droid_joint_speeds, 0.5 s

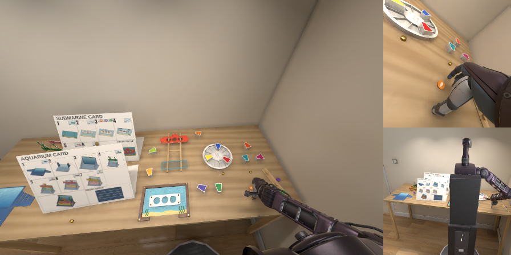R joints -15 56 -28 94 -1 -41 84, 335 -386 25, 0 0 -100, 87 -49 0, 48, tips 13 -3 104, 12 77 103, 6 37 62, -9 34 55, -18 33 50. Torso joints 841. Base. Camera 129 -20 764, 68 -14 -71, -21 -98 0

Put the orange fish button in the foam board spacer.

[0.01, -0.02, -0.01, -0.02, -0.01, 0.01, -0.01, 0.72, 0.003, 0.025, -0.019, 0.002, -0.013, -0.010, 0.000, 0.000, 0.000, 0.000, 0.000, 0.000, 0.000, 0.000, 0.000, 0.000, 0.000, 0.000, 0.000]
